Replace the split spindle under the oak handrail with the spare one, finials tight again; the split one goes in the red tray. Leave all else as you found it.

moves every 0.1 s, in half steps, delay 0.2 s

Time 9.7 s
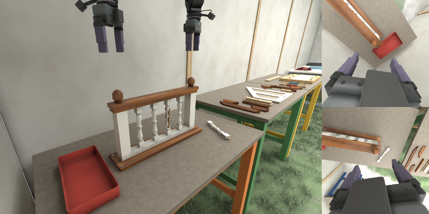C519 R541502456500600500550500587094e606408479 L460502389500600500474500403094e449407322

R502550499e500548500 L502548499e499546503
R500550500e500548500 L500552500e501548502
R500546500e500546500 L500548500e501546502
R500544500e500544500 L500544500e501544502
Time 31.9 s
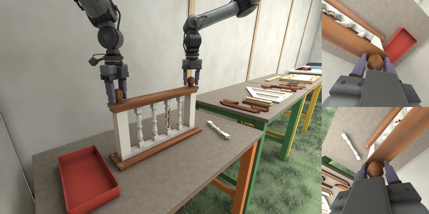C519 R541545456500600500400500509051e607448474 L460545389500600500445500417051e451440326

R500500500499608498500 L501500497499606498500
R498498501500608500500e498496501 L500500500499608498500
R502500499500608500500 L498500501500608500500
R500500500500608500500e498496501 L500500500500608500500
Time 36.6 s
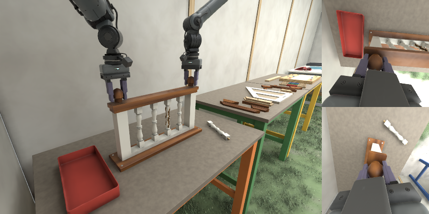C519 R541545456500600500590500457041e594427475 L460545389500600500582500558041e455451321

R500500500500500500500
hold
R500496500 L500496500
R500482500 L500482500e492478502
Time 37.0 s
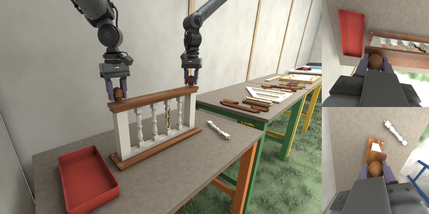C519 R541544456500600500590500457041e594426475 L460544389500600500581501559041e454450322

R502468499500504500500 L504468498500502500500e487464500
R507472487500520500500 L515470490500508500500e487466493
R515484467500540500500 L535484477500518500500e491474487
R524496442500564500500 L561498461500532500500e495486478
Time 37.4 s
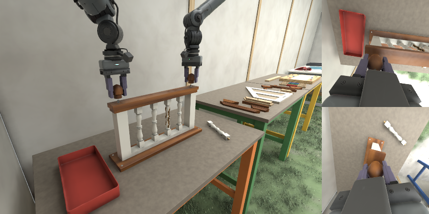C519 R541540456500600500590500456041e595424476 L460540389500600500581500558041e453446322

R527502427500582500500 L582508450499544498500
R529510417500592500500 L595520443499548498500
R530518414500594500500 L595528445500550500500
R529526417500594500500 L591540450500550500500
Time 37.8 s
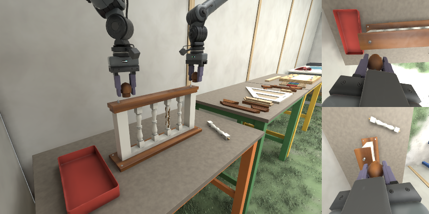C519 R546538445500600500562500422041e598427477 L473539382500600500592500539041e452443317

R526530421500594500500 L587554454499552498500
R523538427500594500500 L574572465499554498500
R519546433498594501500e491560475 L563588474500554500500
R513554443500594500500e494564471 L550598483500552500500
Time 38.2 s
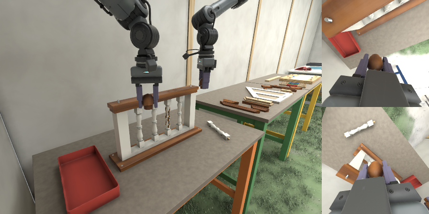C519 R552544427500600500496500400041e597440474 L493548371500600500600500501041e454450315

R512562453500594500500e503570467 L537604489502550499500
R506570461500594500500 L530606493502548499500
R505578466500594500500 L531608495500548500500
R500584470500594500500 L529608496500548500500
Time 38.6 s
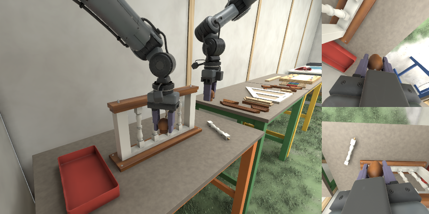C519 R555555414500600500432500427041e596455467 L504569366500600499592500462041e460461319

R500586475500592500500 L527606495502546499500e539546545
R499588476501592502500 L520600496502538499500
R499588476501592502500 L515590499500526500500
R499588476498594501500 L508574498500514500500
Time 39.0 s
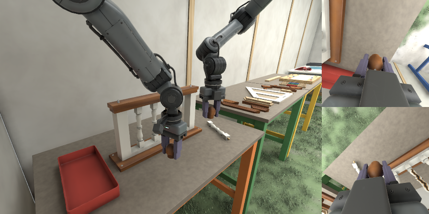C519 R556574407501600500401501490041e600471457 L511593365500600499573499432041e468472327

R499588476500590500500 L502558499
R499588480501576502500e511546440 L499540498
R498586483501558502500 L500524500
R499574494501532502500
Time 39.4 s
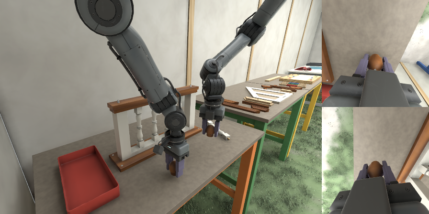C519 R556594402501600500418501557041e606485444 L513610365500600499564499423041e478480333

R499558498
R497540504
R498524501
hold
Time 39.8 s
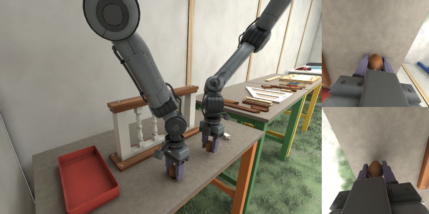C519 R556610400500600500436500577041e605491433 L513613365500600500564500423041e480482333

R501502502
hold
hold
R501502502500500500523 L499504503501500502523
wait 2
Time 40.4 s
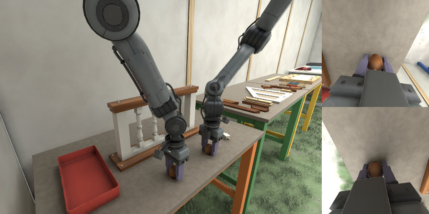C519 R555613400500600500436500577041e604492431 L513613365500600500564500423041e480482333

hold
L500502500
hold
hold
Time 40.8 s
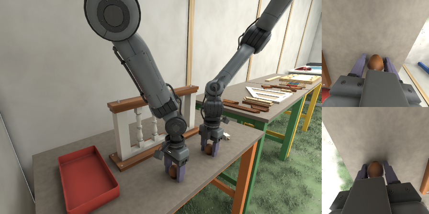C519 R555614400500600500436500577055e604492430 L513614365499600500564500423062e480482334

hold
hold
hold
R500478500 L500480500
R500454500500500500510 L500454500499500498510e469474493
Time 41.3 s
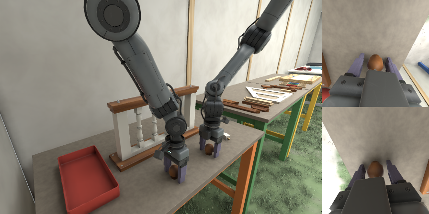C519 R555614400500600500436500577064e604492430 L513613365499600500564500423064e480482333

R497426504 L497426504e452458487
R499406507498500501500 L493404504502500499500e444448475
R498394517494500505500 L485394506504500495500e438438463
R496392527491500509500e543464568 L475392509508500489500e440430455
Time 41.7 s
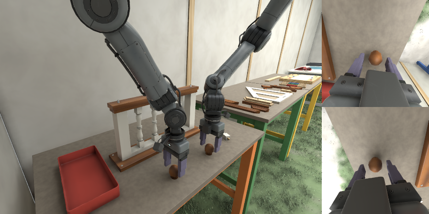C519 R555604400500600500436500577064e607490437 L513604365500600500564500423064e474477332

R494390535490500512500e542458566 L468390512509500486500e443426448
R492390536490500512500 L465390514510500488500e451424446
R494392537488500511500 L466390513510500488500
R495392539488500511500 L466390513510500485500
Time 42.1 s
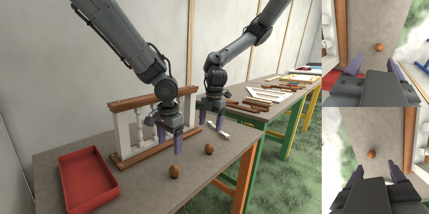C519 R554580405493600495436500577074e617482451 L508580367506600505564500423074e461462322

R491392543489500513500 L461394516510500485500
R486398546489500513500 L455398522510500485500
R479410559489500513500 L447408532510500485500
R469426570489500513500 L437424544510500485500e490448476
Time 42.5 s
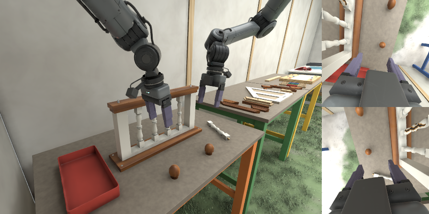C519 R553556414484598487436500577074e626472462 L500556370515598513564500423074e454446309

R458452583488500511500 L426452557510500488500
R450476590489500510500 L420476567510500488500
R446494591492500511500 L421496569508500489500
R447504589494500510500e481484510 L425506569507500492500
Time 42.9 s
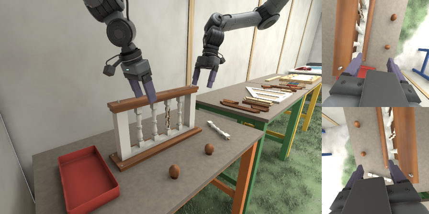C519 R546540429475594479436500577074e632463469 L486540379525595521564500423074e451436303

R458508570495500507500 L440506554506500495500
R471506547496500505500 L457504538504500495500
R486504521 L480504517
L494502505
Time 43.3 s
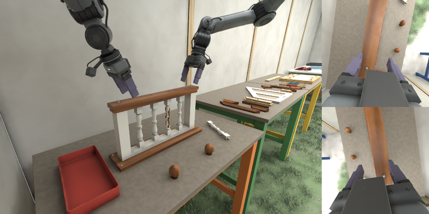C519 R536540447468591474436500577074e629459471 L470540394531591526564500423074e450437312

hold
hold
R500500500
hold
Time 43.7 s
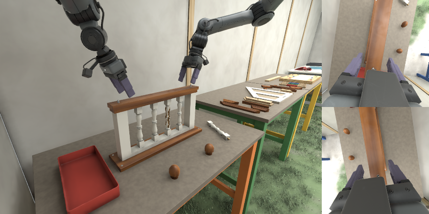C519 R534540450468591473436500577074e627459471 L468540396532591526564500423074e450437314

hold
R493520495 L507522505
R485542488 L515542510
R484550483 L520550512
R484544486 L516544514
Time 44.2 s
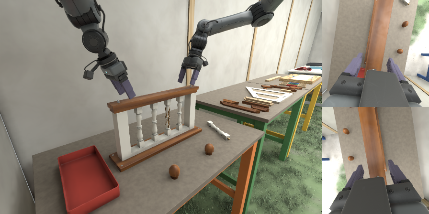C519 R533543449468591473436500577074e627460471 L469544397532591526564500423074e451438315

R491528491 L510526511
hold
hold
R500500500500500500460 L499500498500500500460
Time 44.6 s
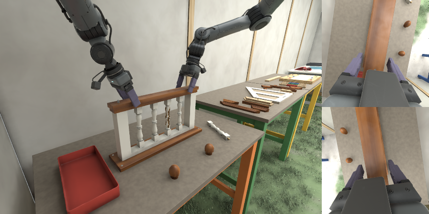C519 R530551447468591473436500577074e622464468 L472551399532591526564500423074e452444320

R500500500500500500460 L500500500500500500460
R500500500500500500460 L500500500500500500460
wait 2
R500500500500500500460 L500500500500500500460
R500500500500500500490 L500500500500500500460
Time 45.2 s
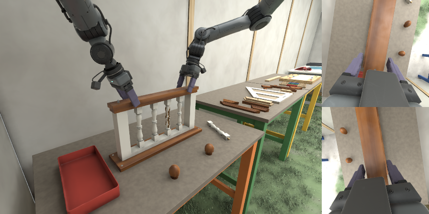C519 R530551447468591473436500577058e623464468 L472551399532591526564500423064e452444320

R500500500500500500490 L500500500500500500490
R500500500500500500490 L500500500500500500490
L500500500500500500490
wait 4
R500490500 L500490500e496488500
R500478500 L500478500
R498462501 L498462501
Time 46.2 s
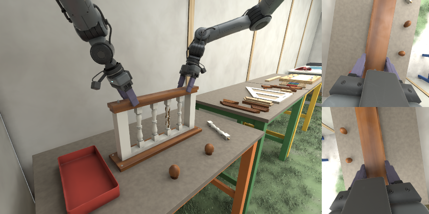C519 R530551447468591473436500577054e623464468 L472551399532591526564500423054e452444320

R498452501 L498452501
R498444501 L500444500
R502444499 L502444499
R510458485 L511460487
